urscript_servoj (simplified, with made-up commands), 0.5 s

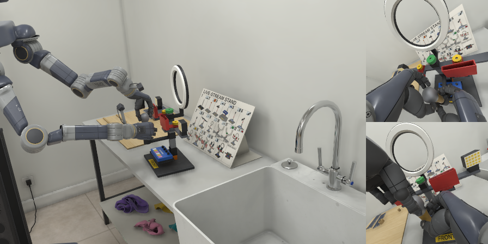R joints 23 39 -61 55 106 -30 -6, 610 33 203, -6 91 -42, 100 6 0, 17, tips 14 29 124, 19 62 126, 3 62 125, -13 57 121, -27 58 109. L joints -13 57 -38 54 -6 -102 85, 609 37 260, 0 -1 -100, -64 -77 1, 42, tips 15 -18 124, 24 -75 126, 6 -75 125, -10 -40 66, -21 -39 59. Torso joints 744. Base. Camera 805 -1560 828, -2 93 -36, 100 -1 -8
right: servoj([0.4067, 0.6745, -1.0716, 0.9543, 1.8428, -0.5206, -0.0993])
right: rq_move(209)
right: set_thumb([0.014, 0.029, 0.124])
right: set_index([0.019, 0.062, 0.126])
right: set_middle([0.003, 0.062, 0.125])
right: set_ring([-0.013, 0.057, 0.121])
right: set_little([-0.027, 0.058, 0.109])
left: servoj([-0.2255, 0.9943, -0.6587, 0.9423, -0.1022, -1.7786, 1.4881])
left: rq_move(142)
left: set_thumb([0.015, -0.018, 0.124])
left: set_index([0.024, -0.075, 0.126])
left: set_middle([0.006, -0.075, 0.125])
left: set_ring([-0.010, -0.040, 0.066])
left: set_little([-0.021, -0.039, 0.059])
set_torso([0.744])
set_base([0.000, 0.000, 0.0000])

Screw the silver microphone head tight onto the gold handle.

right: servoj([0.4067, 0.6736, -1.0710, 0.9530, 1.8434, -0.5217, -0.1004])
right: rq_move(248)
right: set_thumb([0.016, 0.062, 0.110])
right: set_index([0.020, 0.039, 0.116])
right: set_middle([0.004, 0.053, 0.121])
right: set_ring([-0.013, 0.056, 0.121])
left: servoj([-0.3347, 1.0968, -0.5828, 0.6999, -0.1275, -1.8575, 1.7331])
left: rq_move(202)
left: set_thumb([0.016, -0.031, 0.122])
left: set_index([0.023, -0.066, 0.124])
left: set_middle([0.006, -0.069, 0.124])
left: set_ring([-0.010, -0.040, 0.063])
left: set_little([-0.021, -0.039, 0.057])
set_base([0.000, 0.000, -0.0001])
